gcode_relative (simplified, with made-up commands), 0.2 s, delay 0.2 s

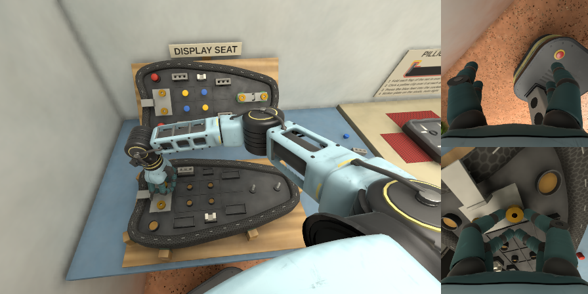R 467 -17 890, -6 -6 -100, 71 -70 0, 25, tips 18 -20 131, 19 21 131, -19 8 127, -19 -8 127. L 63 319 485, 0 0 -100, 48 -88 0, 112, tips 19 66 131, 19 -66 131, -19 -66 131, -19 66 131. Base. Head -29 50. Camera 120 -36 1453, 56 -31 -77, -48 -88 0

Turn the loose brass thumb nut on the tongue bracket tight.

T1 G91 G1 X6.6 Y0.6 Z0.3 A0.1 B0.0 C23.0 S33.4
T1 M100 (thumb) 0.0 1.5 -0.3
T1 M100 (index) 0.0 -1.9 -0.3
T1 M100 (middle) 0.0 4.2 1.5
T1 M100 (ring) 0.0 -3.4 1.5
